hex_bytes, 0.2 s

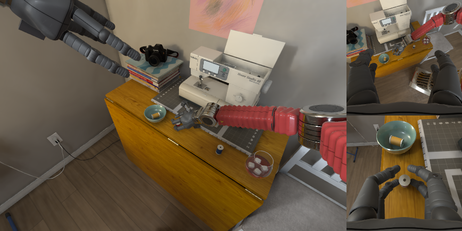R 19 625 553, -55 69 46, 64 0 77, 14, tips 18 -15 147, 18 15 147, -18 19 147, -18 -18 147. L -117 142 328, 62 68 39, 50 5 -86, 126, tips 18 74 147, 18 -74 147, -18 -74 147, -18 74 147. Camera 675, 0 73 69, 100 0 0

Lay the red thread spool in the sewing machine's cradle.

82E7FF7C47FD6DB781E4A800800800800800800800800800800800800800800800800800800000800800800800800800800800800800800800
